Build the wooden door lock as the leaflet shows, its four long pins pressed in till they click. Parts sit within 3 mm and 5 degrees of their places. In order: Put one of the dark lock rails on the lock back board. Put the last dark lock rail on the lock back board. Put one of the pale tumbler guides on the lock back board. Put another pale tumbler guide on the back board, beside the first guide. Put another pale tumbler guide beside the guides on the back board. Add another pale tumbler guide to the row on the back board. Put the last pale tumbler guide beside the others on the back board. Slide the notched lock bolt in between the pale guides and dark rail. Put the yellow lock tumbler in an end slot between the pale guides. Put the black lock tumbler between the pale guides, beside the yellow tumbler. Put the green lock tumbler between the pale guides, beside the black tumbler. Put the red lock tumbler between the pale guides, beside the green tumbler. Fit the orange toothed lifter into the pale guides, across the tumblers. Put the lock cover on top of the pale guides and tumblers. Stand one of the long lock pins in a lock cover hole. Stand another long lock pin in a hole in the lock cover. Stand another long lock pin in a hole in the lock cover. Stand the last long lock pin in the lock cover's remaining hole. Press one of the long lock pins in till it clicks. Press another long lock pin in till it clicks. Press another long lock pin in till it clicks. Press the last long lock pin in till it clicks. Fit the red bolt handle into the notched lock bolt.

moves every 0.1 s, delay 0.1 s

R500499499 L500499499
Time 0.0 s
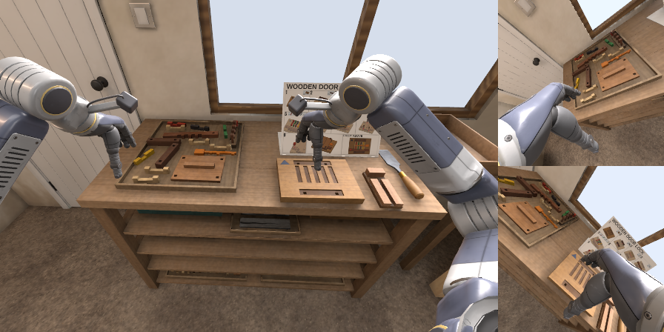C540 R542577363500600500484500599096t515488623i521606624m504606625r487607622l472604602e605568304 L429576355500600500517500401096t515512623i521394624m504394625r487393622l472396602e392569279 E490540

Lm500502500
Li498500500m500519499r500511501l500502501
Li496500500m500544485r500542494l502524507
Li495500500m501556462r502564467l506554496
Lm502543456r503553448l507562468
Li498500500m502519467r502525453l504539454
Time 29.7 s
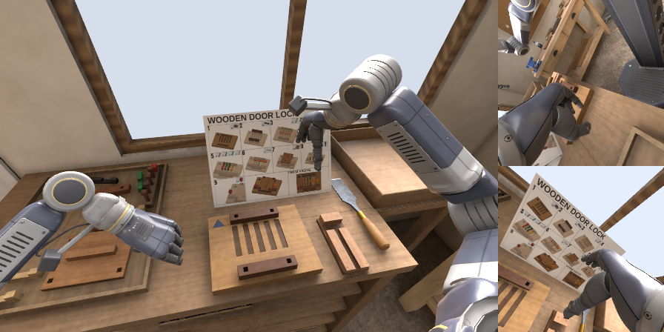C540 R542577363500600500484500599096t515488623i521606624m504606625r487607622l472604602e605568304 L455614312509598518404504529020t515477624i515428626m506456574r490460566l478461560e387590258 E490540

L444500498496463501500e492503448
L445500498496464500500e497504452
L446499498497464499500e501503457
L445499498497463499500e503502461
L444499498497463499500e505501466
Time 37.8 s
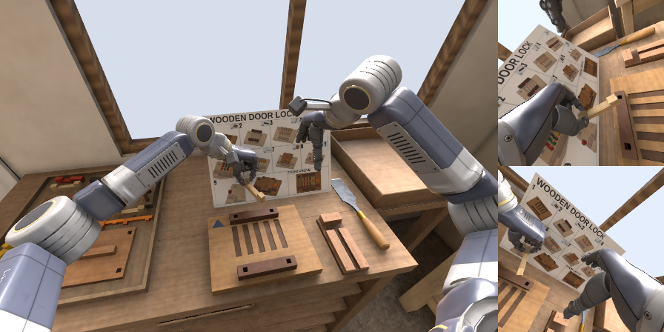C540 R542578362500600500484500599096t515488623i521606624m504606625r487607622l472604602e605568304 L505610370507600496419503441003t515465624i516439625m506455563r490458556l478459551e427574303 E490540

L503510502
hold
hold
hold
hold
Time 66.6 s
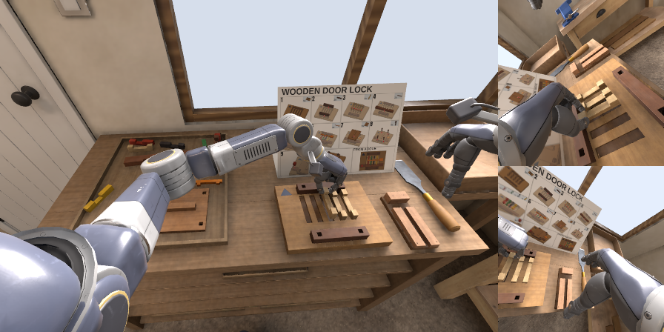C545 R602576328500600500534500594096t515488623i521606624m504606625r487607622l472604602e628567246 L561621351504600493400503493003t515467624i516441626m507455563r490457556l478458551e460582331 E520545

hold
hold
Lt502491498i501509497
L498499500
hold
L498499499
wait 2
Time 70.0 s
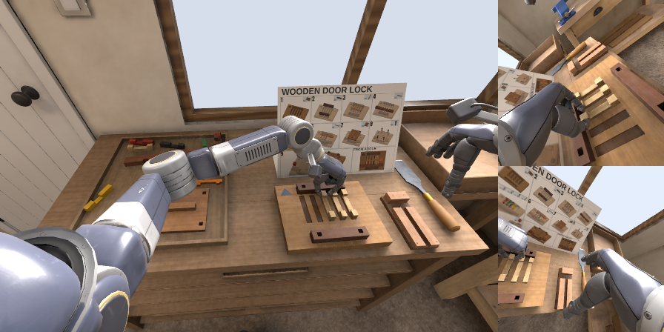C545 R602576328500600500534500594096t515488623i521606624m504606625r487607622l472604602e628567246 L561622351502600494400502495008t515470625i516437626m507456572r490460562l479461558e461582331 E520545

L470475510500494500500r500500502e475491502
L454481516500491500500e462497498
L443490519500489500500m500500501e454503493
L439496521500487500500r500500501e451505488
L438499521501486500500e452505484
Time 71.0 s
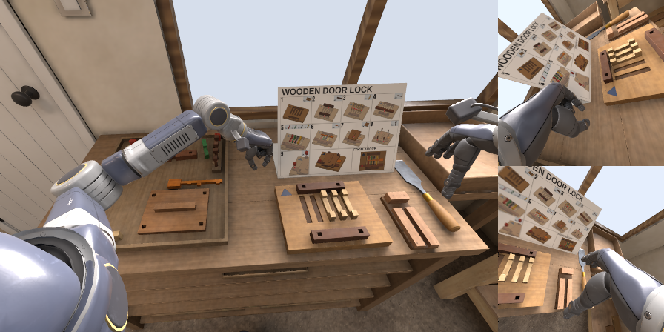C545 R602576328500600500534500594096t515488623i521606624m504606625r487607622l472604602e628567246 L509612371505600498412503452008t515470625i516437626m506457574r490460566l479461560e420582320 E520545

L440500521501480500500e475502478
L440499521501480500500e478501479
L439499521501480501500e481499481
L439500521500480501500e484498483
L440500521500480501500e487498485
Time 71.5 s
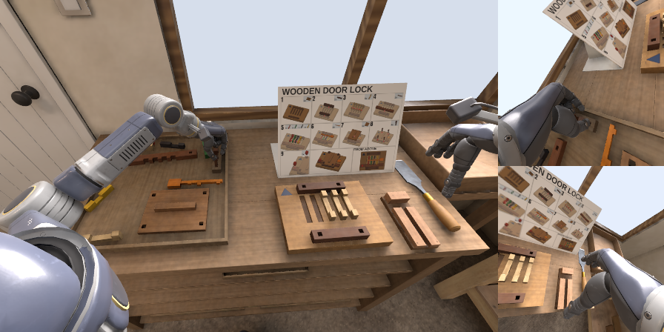C545 R602576328500600500534500594096t515488623i521606624m504606625r487607622l472604602e628566246 L476612383505600501437504423008t515470625i516437626m506457574r490460566l479461560e406583307 E520545

L440499521501480501500e489496488
L440499521501480501500e491496490
L439499521501481501500e494496494
L440499521501482501500e496495497
L440499520501483501500e497493500
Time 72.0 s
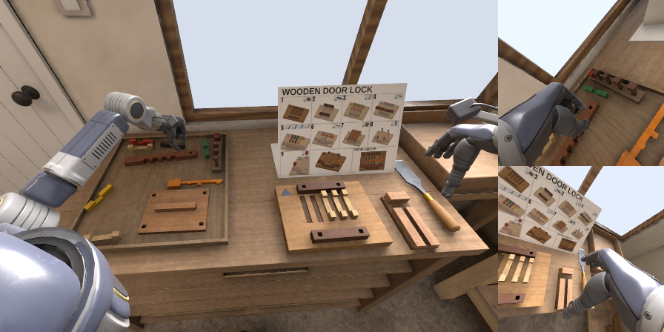C545 R602576328500600500534500594096t515488623i521606624m504606625r487607622l472604602e628567246 L443613395503600503469504405008t515470625i516437626m506457574r490460566l479461560e400582301 E520545

L440499520501484501500e498491503
L440500521501485501500e501490508
L441501521501486501500e504490512
L446507519501489501500e507493513
L454514516500491501500e510496514
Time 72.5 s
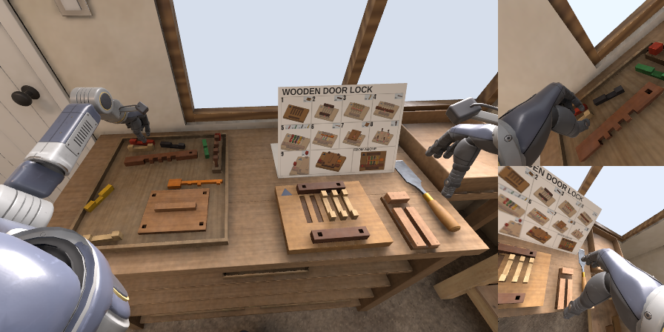C545 R602576328500600500534500594096t515488623i521606624m504606625r487607622l472604602e628567246 L409613407501600505499505400008t515470625i516437626m506457574r490460566l479461560e400577303 E520545

L471521510500493501500e509501511
L487521505501496501500
L497516501
L500509499
L501503499
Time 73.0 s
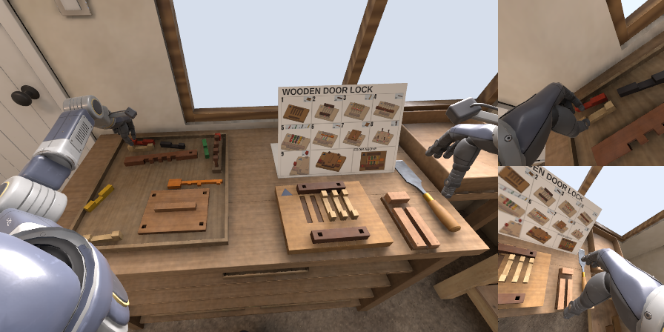C545 R602576328500600500534500594096t515488623i521606624m504606625r487607622l472604602e628567246 L395623413500600505510505401008t515470624i516437626m506457574r490460566l479461560e403578307 E520545

L501501499
hold
L501500499
hold
hold
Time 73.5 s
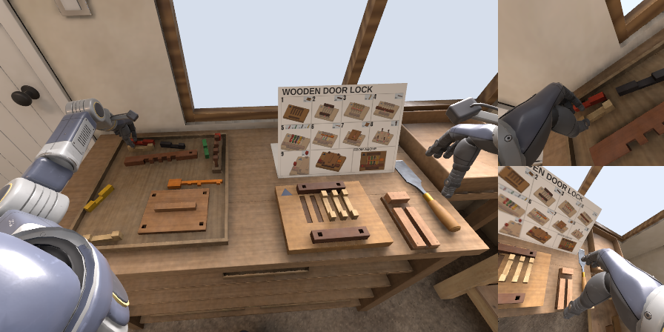C545 R602576328500600500534500594096t515488623i521606624m504606625r487607622l472604602e628567246 L395624413500600505509505401008t515470625i516437626m506457574r490460566l478461560e404579307 E520545

hold
hold
hold
L501499498
L502499498
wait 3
L501503499t500502500i499498500
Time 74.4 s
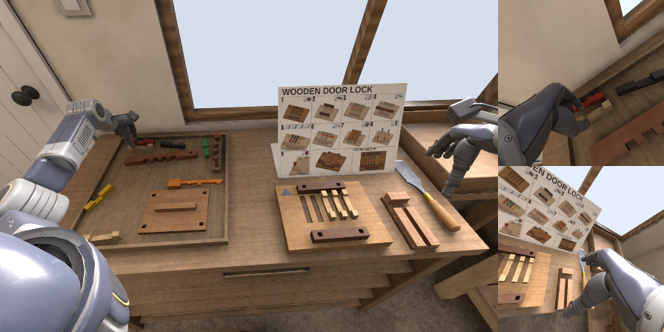C545 R602576328500600500534500594096t515488623i521606624m504606625r487607622l472604602e628567246 L395624413500600505509505401008t515470624i516437626m506457574r490460566l479461560e403579306 E520545

L501508500
L500511500
L500510499
L501509498
L501507499
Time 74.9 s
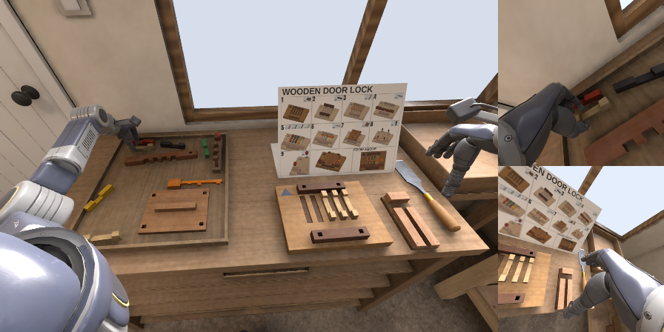C545 R602576328500600500534500594096t515488623i521606624m504606625r487607622l472604602e628567246 L395629413500600505509505401011t515472625i515435626m506456574r490460566l479461560e405581307 E520545

L500504499
hold
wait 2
L501499499t500494500i501507500
L501500499
Lt500494500i501507500
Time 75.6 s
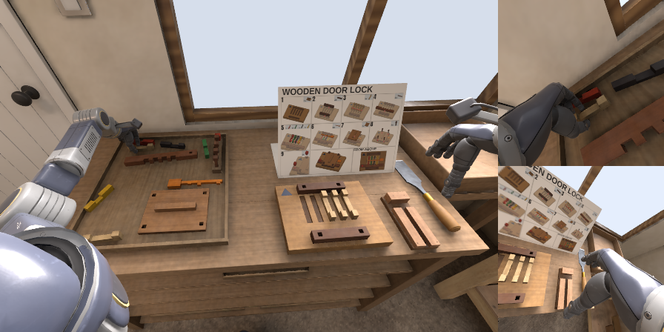C545 R602576328500600500534500594096t515488623i521606624m504606625r487607622l472604602e628567246 L395631413500600505509505401010t515471625i515436626m506456574r490460566l479461560e405582307 E520545

Li500506500
Lt501496499i501506498m500500499r500500499l500500499
Lt501491497i502511496m500500497r500500497l500500497
Ll501500497
Lt501488497i502511497m500500497r500500497
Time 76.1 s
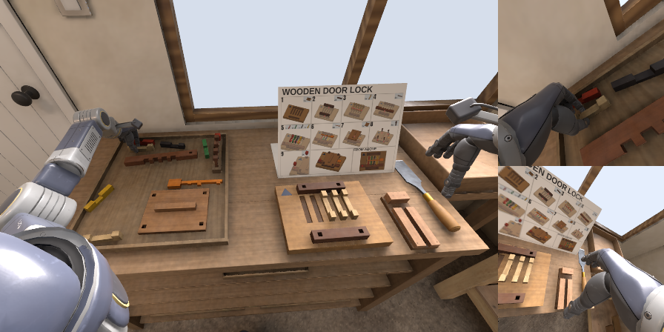C545 R602576328500600500534500594096t515488623i521606624m504606625r487607622l472604602e628567246 L395631413500600505509505401003t515468625i516442626m506456573r490460565l478461559e405582307 E520545

L500496498t501489497i501510497m500500497r500500497l501499498
L500488498m500500497l501500498
L501479499i501511496m500500497r500500497l500500498
L507469497500502500500m500500497r500500497l500500498
L516463492500505500500e491487496
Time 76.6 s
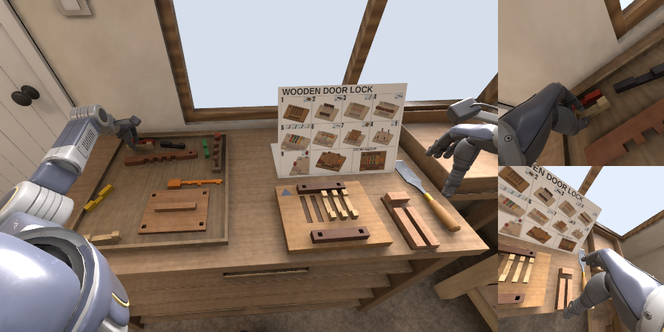C545 R602576328500600500534500594096t515488623i521606624m504606625r487607622l472604602e629567246 L396627413500600505509505401003t515467625i516442626m506456569r490460561l479460555e404581307 E520545

L532465485500508500500m500500497r500499497l500499498e488490489
L547473479500511500500
L555483476500513500500m500500497l500499498
L559491475499514499500e497507492
L561496474499516499500m500499498r499499499e499507494
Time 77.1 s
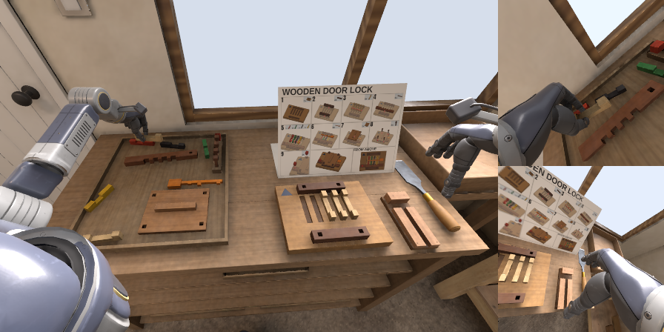C545 R602576328500600500534500594096t515488623i521606624m504606625r487607622l472604602e628567247 L415612405500600506493506400003t515467625i516442626m506456565r490459557l479459552e399579301 E520545

L562499474499517499500e501507497
L561500474499518499500e503508500
L561500474499519499500r500498499l500499499e506508504
L561500474500520499500e507505507
L560499474500520499500
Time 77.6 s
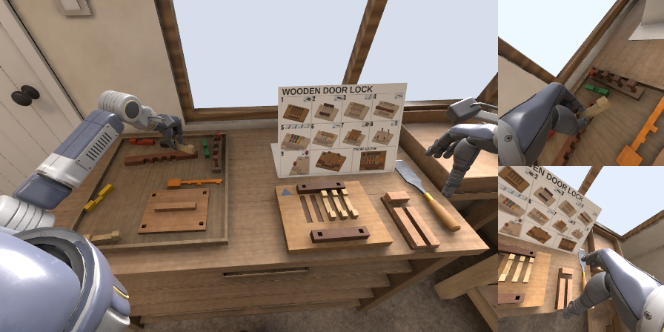C545 R602576328500600500534500594096t515488623i521606624m504606625r487607622l472604602e628566247 L448611391503600504462505408003t515467625i516442626m506455563r490458556l478459551e400582299 E520545

L560499474499520499500
L560499474499521499500e514502517
L560499474499521499500e516499520
L560499475500520500500e519499522
L560499475500520500500e523499524
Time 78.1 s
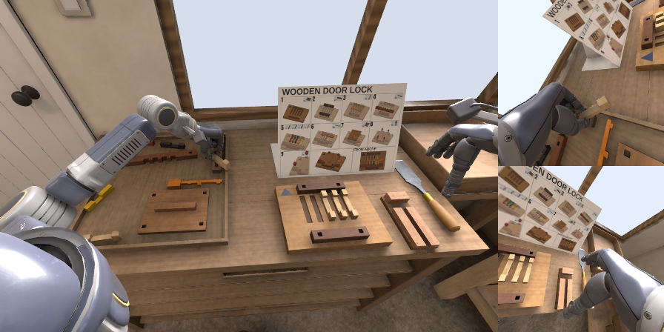C545 R602576328500600500534500594096t515488623i521606624m504606625r487607622l472604602e628567246 L481611377505600502429504429003t515467625i516442626m506455563r490457556l478458551e406584307 E520545

L560499474500520499500e527499525
L560499474499519499500e530498525
L560500474499518499500e533497525
L559500475500517499500e538496525
L559500475500516499500e541496523
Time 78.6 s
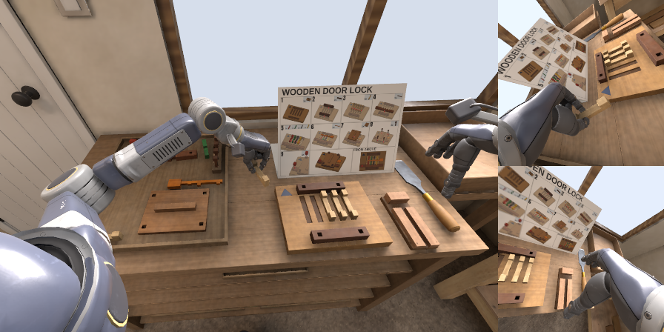C545 R602576328500600500534500594096t515488623i521606624m504606625r487607622l472604602e628567246 L514611363505600499409504459003t515467625i516442626m506455563r490457556l478458551e421582320 E520545

L560500474500515500500e544495521
L558502475500514500500e546496518
L553510477500511499500e543501512
L545518480500509499500e537507505
L528523487500507499500e525510500
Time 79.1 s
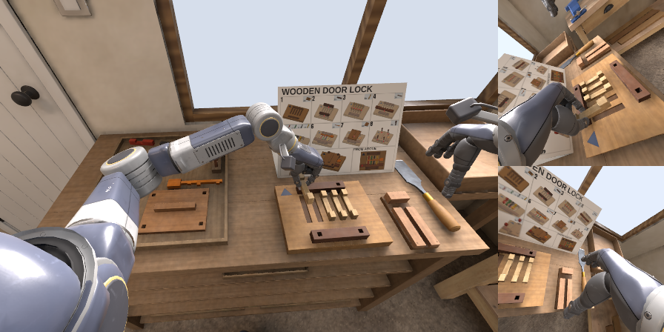C545 R602576328500600500534500594096t515488623i521606624m504606625r487607622l472604602e628566246 L546613350504600497401504486003t515467625i516442626m506455563r490457556l478458551e444580330 E520545

L512523494500504499500
L502516498
L499509499
L499504500
L499502499
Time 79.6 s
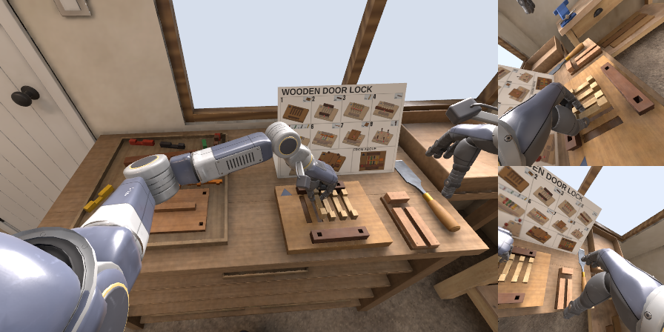C545 R602576328500600500534500594096t515488623i521606624m504606625r487607622l472604602e628567246 L554623346505600497400504493003t515467625i516442626m506455563r490457556l478458551e451585330 E520545

hold
hold
L499499500
hold
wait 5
L499502499501499502500
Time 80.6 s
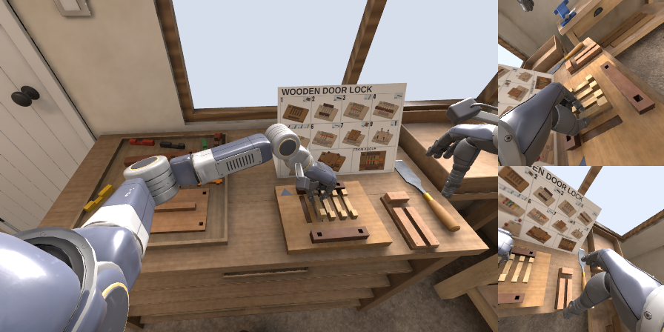C545 R602576328500600500534500594096t515488623i521606624m504606625r487607622l472604602e628567246 L554624346505600497400505493003t515467625i516442626m506455563r490457556l478458551e451585329 E520545

L499505499502498503500
L499506498
L499505499
hold
hold
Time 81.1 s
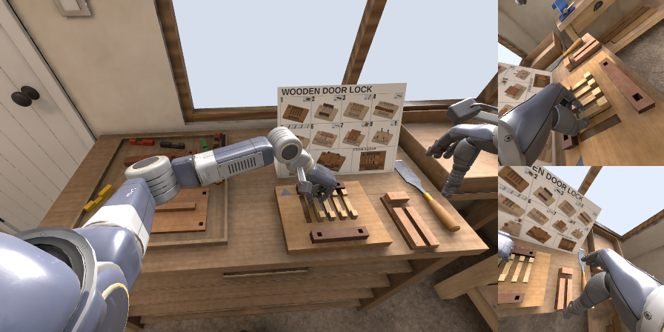C545 R602576328500600500534500594096t515488623i521606624m504606625r487607622l472604602e628567246 L554626346502600498400502491003t515467625i516442626m506455563r490457556l478458551e451586329 E520545

L499500499
hold
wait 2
L498499500
L497499500
hold
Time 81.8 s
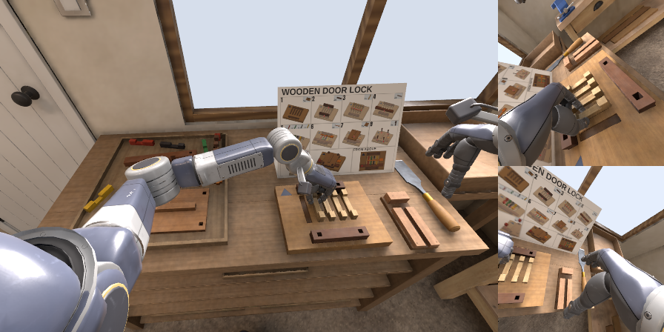C545 R602576328500600500534500594096t515488623i521606624m504606625r487607622l472604602e628567246 L554627346502600499400502491003t515467625i516442626m506455563r490457556l478458551e451586329 E520545

hold
hold
L499500499t501495499i501505499
L499501499t501500500i500501500
Lt500502500i500499500
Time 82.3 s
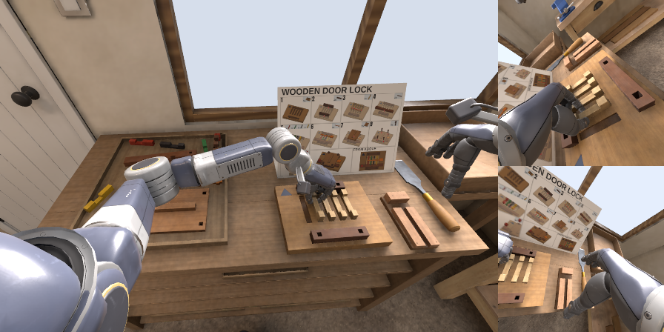C545 R602576328500600500534500594096t515488623i521606624m504606625r487607622l472604602e628567246 L553627346502600499400502491004t515467625i516441626m506455563r490457556l478458551e451586329 E520545

Lt500503500i500498499
Lt500504500i500497499
Lt500504500i499496500
Lt500501500i499497500
hold
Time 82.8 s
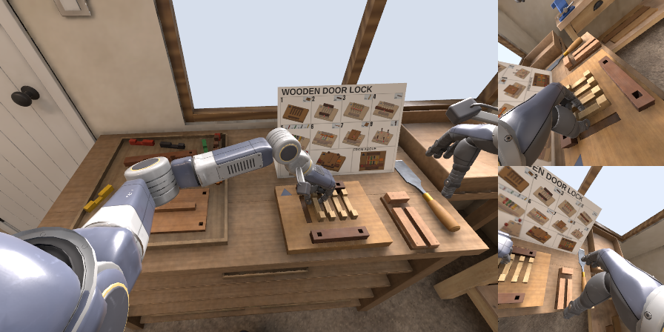C545 R602576328500600500534500594096t515488623i521606624m504606625r487607622l472604602e628567246 L553627346502600499400502491011t515472625i516437626m506455563r490457556l478458551e451586329 E520545

Li500499500m500499503r500501502l500501501
Lm500502507r500502506l501503503
Lt500499500m500501504r500502504l501502506
Li500501500m500501507r500503504l500501504
Lm500500505r500502504l500500502
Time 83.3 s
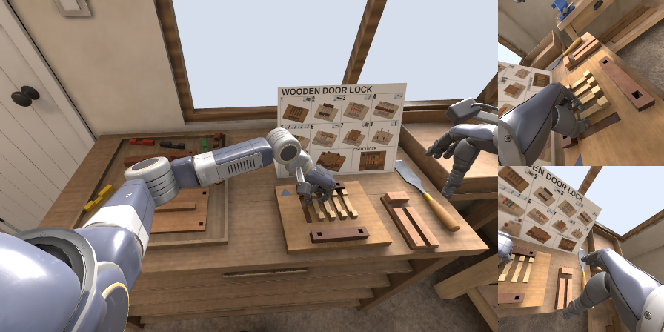C545 R602576328500600500534500594096t515488623i521606624m504606625r487607622l472604602e628567246 L553627346502600499400502491010t515471625i515435626m506456568r490459560l479460555e451586329 E520545

Lm500500505l500500502
hold
L499498499r500500502
L499495499m500500501r500499501l500500502
L499490499r500499501
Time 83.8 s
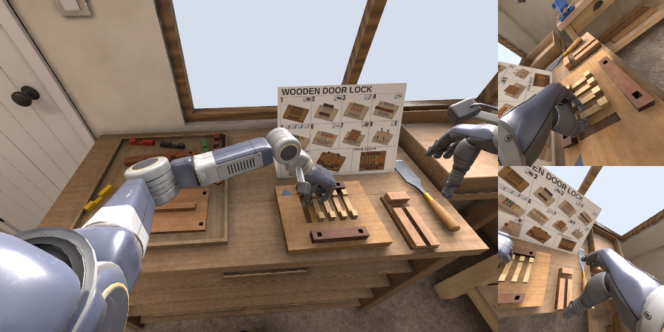C545 R602576328500600500534500594096t515488623i521606624m504606625r487607622l472604602e628567246 L553627346502600499400502491009t515470625i516436626m506456573r490461565l478460558e451586329 E520545

L499485499r500499501
L499482499
L500481499l501501501e502488505
L500487500
hold
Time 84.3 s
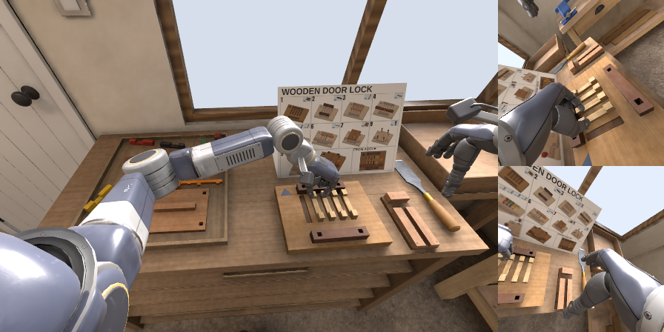C545 R602576328500600500534500594096t515488623i521606624m504606625r487607622l472604602e628567246 L553618346502600499400502491009t515470625i516436626m506456574r490460566l478461560e451582331 E520545

L499499499
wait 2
R499496499e500497501 L499497499e501497500
R499491499e500492501 L499491499e501491500
R499485499e500485501 L499485499e501485500
R499479499e500481501 L498479499e501481500
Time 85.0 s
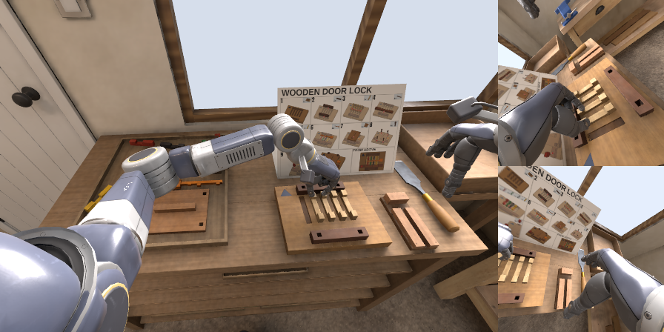C545 R602576328500600500534500594096t515488623i521606624m504606625r487607622l472604602e628566246 L553618346502600498400502491009t515470625i516436626m506456574r490460566l479461560e451581331 E520545

R499474499e500477502 L498475499e501478500
R499472499e499475503 L499472500e502476501
R499476499e500477502 L500475500e502478501
R499480499e500481501 L500480499e502481500
R499481499e499481501 L499481499e501481500
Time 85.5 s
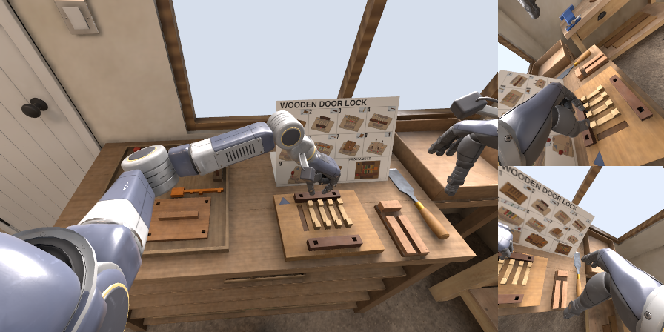C545 R602574328500600500534500594096t515488623i521606624m504606625r487607622l472604602e628565247 L553616346502600499400502491009t515470625i515436626m506456574r490460566l479461560e451580332 E520545

R499479499e499480501 L499480499e501480500
R499479499e500480501 L499479499e501480500
R499480499e500481501 L499481499e501481500
R499481499e499482501 L499481499e501482500
R499481500e499482501 L499481500e501481500
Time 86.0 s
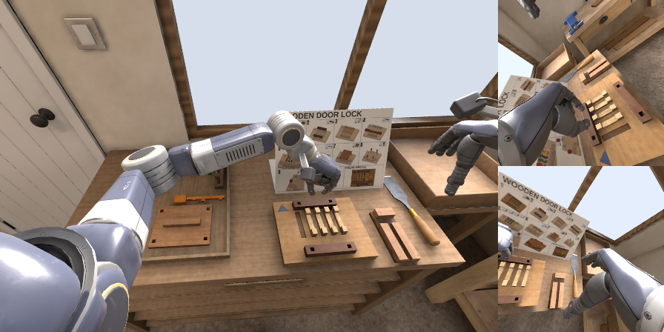C545 R602574328500600500534500594096t515488623i521606624m504606625r487607622l472604602e628565247 L553616346502600499400502491009t515470625i515436626m506456574r490460566l479461560e451580332 E520545

R498479500e499480501 L499479499e501480500
R498479499e500479501 L499479499e501480500
R499480498e500480501 L499480499e501481500
R499482499e500483500 L499482499e501482500
R499486499e500485500 L499486499e501484499
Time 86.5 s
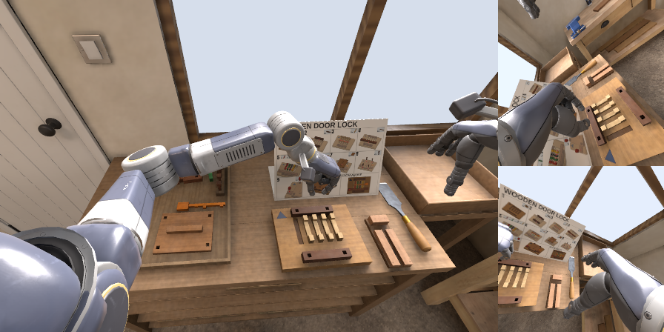C545 R602574328500600500534500594096t515488623i521606624m504606625r487607622l472604602e628565247 L553616346502600499400502491009t515470625i515436626m506456574r490460566l479461560e451580331 E520545

R499492499e500491500 L499493499e501490499
hold
hold
hold
hold
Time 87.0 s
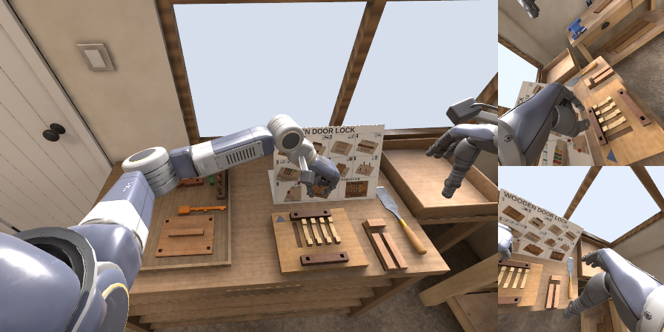C545 R602576328500600500534500594096t515488623i521606624m504606625r487607622l472604602e628566246 L553618346502600499400502491009t515470625i516436626m506456574r490460566l479461560e451581331 E520545

hold
B498505500
B493516501
B487528502
R491497499 B485533502
B487528502
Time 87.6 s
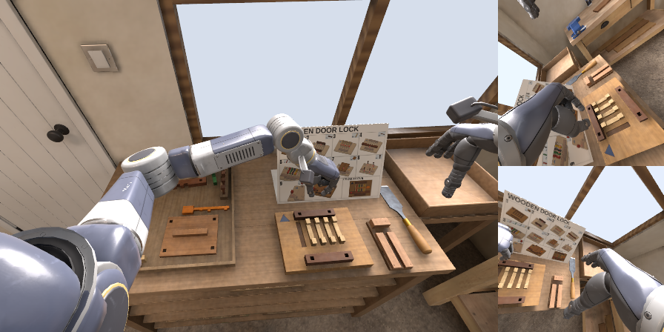C545 R601576328499600500534501594096t515488623i521606624m504606625r487607622l472604602e625566246 L552618346501600499400501491009t515470625i515436626m506456574r490460566l479461560e448581331 E520545

B494514501
hold
L512502500
hold
hold
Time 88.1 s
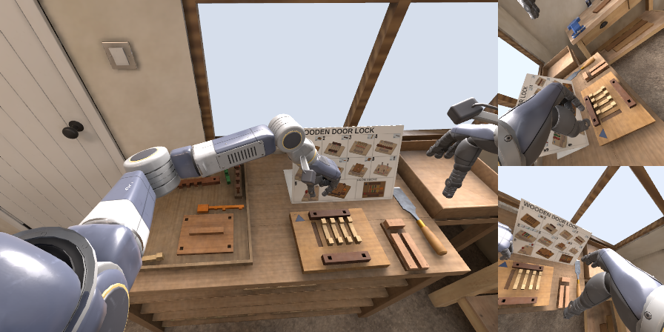C545 R603576328500600500534500594096t515488623i521606624m504606625r487607622l472604602e629567246 L554618346502600498400502491009t515470625i516436626m506456574r490460566l479461560e453581331 E520545

hold
hold
hold
hold
hold
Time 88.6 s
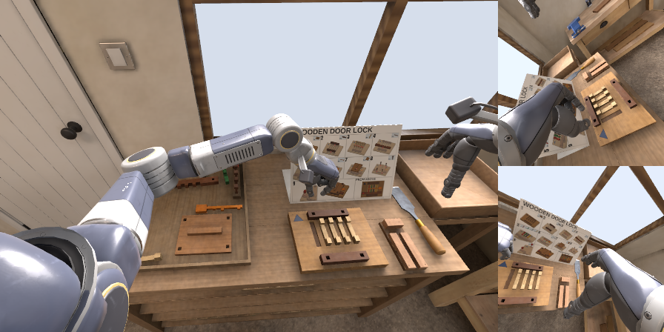C545 R602575328501600500534500594096t515488623i521606624m504606625r487607622l472604602e629566246 L553618346503600499400502491009t515470625i516436626m506456574r490460566l479461560e452581331 E520545

L494500498500501500500
L483499496500502500500
L472498494500504500500
L464499493500507500500
L457499491500509500500e466507489
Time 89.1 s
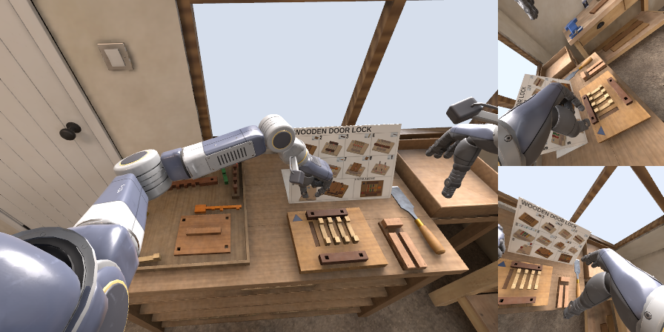C545 R602576328500600500534500594096t515488623i521606624m504606625r487607622l472604602e628566246 L547618345502600499400502494009t515470625i516436626m506456574r490460566l479461560e445582330 E520545

L455499491500511500500e464507486
L458500491500511500500e469506486
L464500492500510500500
L472500494500508500500
L480499496500506500500
